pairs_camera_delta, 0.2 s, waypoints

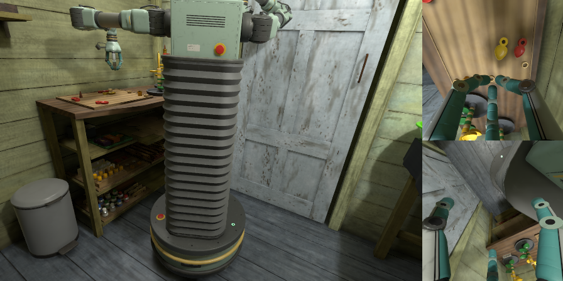R 139 -520 1115, -6 92 39, -100 -8 5, 142, tips 0 -82 147, 71 41 147, -71 41 147. L -593 -449 1342, -6 92 39, -99 -11 11, 11, tips 0 14 146, 12 -7 147, -11 -7 146. Base. Camera 1117, 6 -92 -39

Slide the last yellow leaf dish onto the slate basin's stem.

R: position x=+1 y=+0 z=+1 rotation rx=+0.0 ry=+0.0 rz=+0.1 index index_x=+0 index_y=+0 index_z=+0 | L: position x=-37 y=+49 z=+6 rotation rx=+1.6 ry=-20.8 rz=-8.6 grip=+30 thumb thumb_x=+0 thumb_y=+15 thumb_z=-1 index index_x=+13 index_y=-8 index_z=+0 middle middle_x=-13 middle_y=-8 middle_z=+0 | base forward=+0 left=+0 turn_left=+0.0
